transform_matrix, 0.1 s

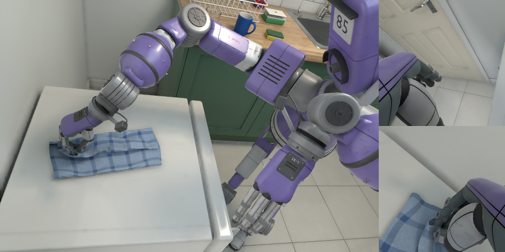R 622 -470 895, 0 0 -100, 79 -62 0, 0, tips 18 45 121, 23 58 125, 6 54 124, -10 44 56. L 531 -34 1069, 0 0 -100, -100 0 0, 96, tips 15 12 123, 21 -106 124, 4 -106 125, -13 -107 122. Camera 872 -67 1510, -64 -29 -71, -59 77 23
right matrix: 0.619 0.785 -0.005 0.622 0.785 -0.619 0.000 -0.470 -0.003 -0.004 -1.000 0.895; gripper: 0.000; thumb: 0.018 0.045 0.121; index: 0.023 0.058 0.125; middle: 0.006 0.054 0.124; ring: -0.010 0.044 0.056
left matrix: 0.001 -1.000 0.000 0.531 -1.000 -0.001 0.000 -0.034 0.000 0.000 -1.000 1.069; gripper: 0.096; thumb: 0.015 0.012 0.123; index: 0.021 -0.106 0.124; middle: 0.004 -0.106 0.125; ring: -0.013 -0.107 0.122

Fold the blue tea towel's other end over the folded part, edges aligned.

right matrix: 0.581 0.814 0.001 0.627 0.814 -0.581 0.000 -0.466 0.000 0.001 -1.000 0.882; thumb: 0.018 0.058 0.116; index: 0.021 0.047 0.121; middle: 0.006 0.047 0.120; ring: -0.010 0.043 0.056
